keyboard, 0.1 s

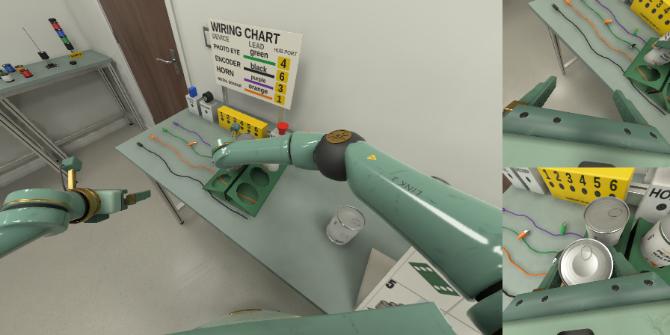R -68 498 517, 0 69 72, 100 0 0, 74. L -348 429 283, 0 74 67, 100 0 0, 106. Base. Camera 1448, 0 75 66, 100 0 0

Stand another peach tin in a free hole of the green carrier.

R> f2 w1 x10
